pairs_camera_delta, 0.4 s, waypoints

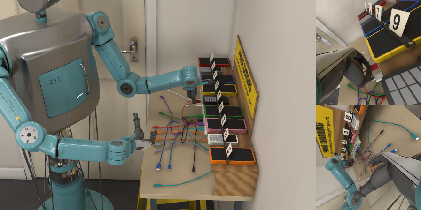R -48 75 1442, 8 -72 69, 58 60 55, 96, tips 15 -12 123, 21 106 124, 4 106 125. L 169 -13 1794, 17 85 50, 14 48 -87, 0, tips 16 -38 107, 20 -51 108, 6 -45 67. Base. Camera 1072, 0 -83 -56

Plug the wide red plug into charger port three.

R: position x=+1 y=+0 z=+0 thumb thumb_x=+0 thumb_y=+0 thumb_z=+0 | L: position x=+8 y=-1 z=+0 rotation rx=+0.1 ry=+0.5 rz=-0.3 grip=+1 thumb thumb_x=+4 thumb_y=-14 thumb_z=-8 index index_x=+3 index_y=+14 index_z=-10 middle middle_x=+0 middle_y=+0 middle_z=-2 | base forward=+0 left=+0 turn_left=+0.0
